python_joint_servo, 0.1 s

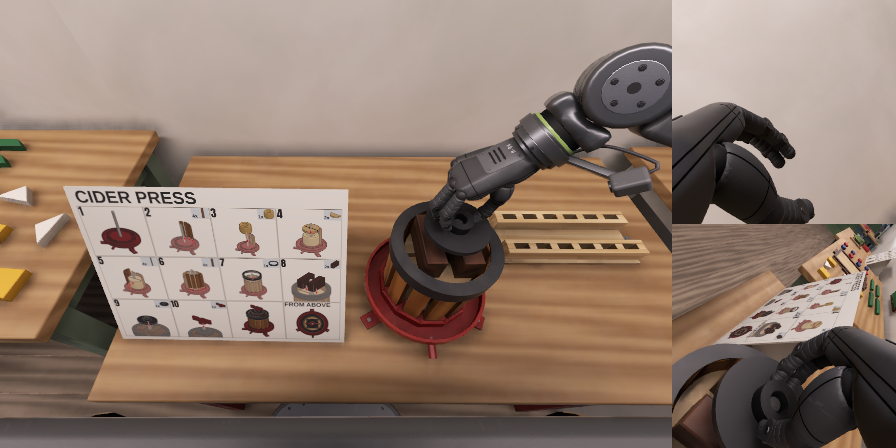R joints 109 71 -100 126 124 -65 -44, 363 -173 259, -1 -1 -100, -8 100 -1, 29, tips 12 18 104, 20 59 105, 5 60 105, -9 36 47, -18 35 43. L joints 108 105 -81 114 118 -43 -20, 447 406 420, 56 -26 -79, -71 33 -62, 36, tips 12 -15 105, 19 -63 106, 6 -63 106, -8 -34 56, -18 -33 50. Torso joints 683. Base. Head 0 54. Camera 125 0 583, 58 0 -81, 0 -100 0
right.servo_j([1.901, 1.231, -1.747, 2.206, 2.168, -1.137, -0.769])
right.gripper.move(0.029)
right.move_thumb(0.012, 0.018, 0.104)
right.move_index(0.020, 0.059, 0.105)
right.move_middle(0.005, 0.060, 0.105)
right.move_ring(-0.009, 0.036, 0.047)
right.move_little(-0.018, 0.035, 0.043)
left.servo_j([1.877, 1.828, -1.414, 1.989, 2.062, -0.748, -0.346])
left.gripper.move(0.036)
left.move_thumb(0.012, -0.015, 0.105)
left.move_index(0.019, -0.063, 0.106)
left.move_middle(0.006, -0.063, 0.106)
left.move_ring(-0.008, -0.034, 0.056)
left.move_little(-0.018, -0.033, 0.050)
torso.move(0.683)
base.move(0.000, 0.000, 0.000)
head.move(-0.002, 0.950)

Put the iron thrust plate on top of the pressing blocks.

right.servo_j([1.889, 1.232, -1.753, 2.210, 2.155, -1.124, -0.772])
right.gripper.move(0.014)
right.move_thumb(0.013, 0.040, 0.097)
right.move_index(0.018, 0.049, 0.103)
right.move_middle(0.005, 0.048, 0.102)
right.move_ring(-0.009, 0.035, 0.047)
right.move_little(-0.018, 0.034, 0.043)
left.servo_j([1.877, 1.829, -1.414, 1.989, 2.063, -0.748, -0.347])
left.move_ring(-0.008, -0.034, 0.055)
